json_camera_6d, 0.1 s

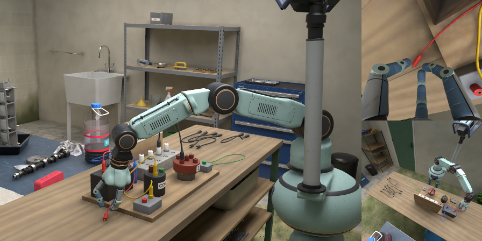R -235 288 1325, -21 93 29, 98 20 7, 20, tips 0 -34 147, 9 5 147, -9 4 147. Base. Camera 1491, 3 -97 -24
{"arm": {"position": [-0.235, 0.288, 1.325], "rotation": [-0.006, -0.295, 0.956, 0.978, 0.199, 0.068], "gripper": 0.020, "thumb": [0.000, -0.034, 0.147], "index": [0.009, 0.005, 0.147], "middle": [-0.009, 0.004, 0.147]}, "base": [0.000, 0.000, 0.000]}

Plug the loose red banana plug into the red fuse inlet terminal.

{"arm": {"position": [-0.237, 0.301, 1.327], "rotation": [-0.007, -0.295, 0.956, 0.978, 0.198, 0.068], "gripper": 0.020, "thumb": [0.000, -0.033, 0.146], "index": [0.009, 0.005, 0.147], "middle": [-0.009, 0.005, 0.147]}, "base": [0.000, 0.000, 0.000]}
